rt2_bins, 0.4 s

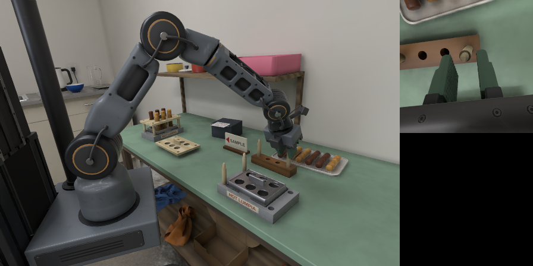R 614 4 842, 41 20 -89, 42 -91 -1, 27. Base. Camera 189 -555 1155, 23 91 -34, 96 -26 -7

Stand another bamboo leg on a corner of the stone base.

0 141 134 111 128 128 128 185 128 128 128
